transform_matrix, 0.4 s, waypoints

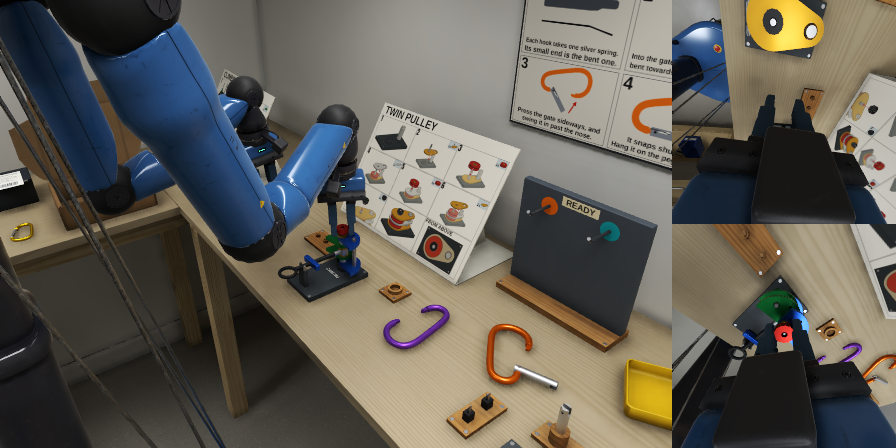R 498 -2 113, 1 0 -100, 81 -59 0, 25. L 446 204 146, 10 0 -99, 99 -9 10, 27. Base. Camera -83 -731 652, 53 69 -49, 78 -63 -4
right matrix: 0.588 0.809 0.005 0.498 0.809 -0.588 0.000 -0.002 0.003 0.004 -1.000 0.113; gripper: 0.025
left matrix: 0.090 0.991 0.103 0.446 0.996 -0.090 -0.002 0.204 0.008 0.103 -0.995 0.146; gripper: 0.027
base: 0.000 0.000 0.000

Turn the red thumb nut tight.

right matrix: 0.999 0.037 0.003 0.497 0.037 -0.999 0.006 -0.001 0.004 -0.005 -1.000 0.113; gripper: 0.000
